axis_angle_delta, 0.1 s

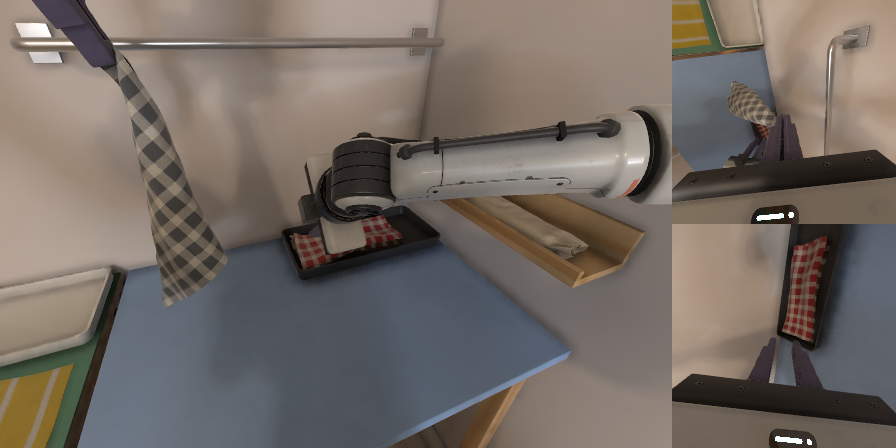R 615 39 147, 73 25 -64, -59 -24 -77, 30. L 507 241 419, 59 4 -81, 76 31 57, 2. Base. Head 0 32. Camera 159 0 427, 85 0 -53, 0 -100 0

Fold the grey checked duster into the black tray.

right position: 0.0 0.0 0.0
left position: 0.0 0.0 0.0; rotation: -0.49 -0.85 -0.18 0.1; gripper: 0.0
base: 0.0 0.0 0.0
head: 0.0 0.1
